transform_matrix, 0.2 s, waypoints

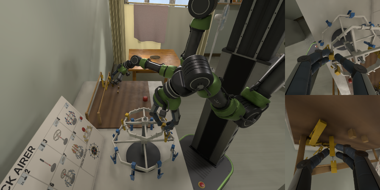R 381 -642 54, 76 -1 -65, 2 100 0, 14, tips 0 -16 145, 12 16 146, -12 15 147. L 538 4 241, -2 0 -100, 48 -88 -1, 12, tips 0 13 146, 12 -15 146, -12 -16 147. Base. Camera 869 262 662, -53 -61 -58, -77 64 3
right matrix: -0.649 0.016 0.760 0.381 0.008 1.000 -0.014 -0.642 -0.761 -0.003 -0.649 0.054; gripper: 0.014; thumb: 0.000 -0.016 0.145; index: 0.012 0.016 0.146; middle: -0.012 0.015 0.147
left matrix: 0.876 0.481 -0.016 0.538 0.481 -0.876 -0.003 0.004 -0.016 -0.005 -1.000 0.241; gripper: 0.012; thumb: 0.000 0.013 0.146; index: 0.012 -0.015 0.146; middle: -0.012 -0.016 0.147
base: 0.000 0.000 0.000

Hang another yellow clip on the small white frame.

right gripper: 0.006; thumb: 0.000 -0.011 0.145; index: 0.012 0.012 0.146; middle: -0.012 0.010 0.147
left gripper: 0.027; thumb: 0.000 0.023 0.146; index: 0.012 -0.022 0.147; middle: -0.012 -0.023 0.147
